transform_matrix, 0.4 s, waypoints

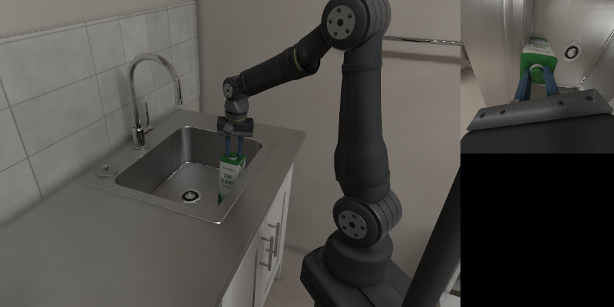R 452 159 238, 4 4 -100, 36 93 5, 26. Camera -414 509 783, 80 -32 -50, -36 -93 0
matrix: -0.933 0.358 0.036 0.452 0.359 0.932 0.041 0.159 -0.019 0.051 -0.999 0.238; gripper: 0.026

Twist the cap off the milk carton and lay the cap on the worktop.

matrix: -0.858 -0.513 0.015 0.455 -0.513 0.858 0.014 0.163 -0.020 0.005 -1.000 0.235; gripper: 0.000
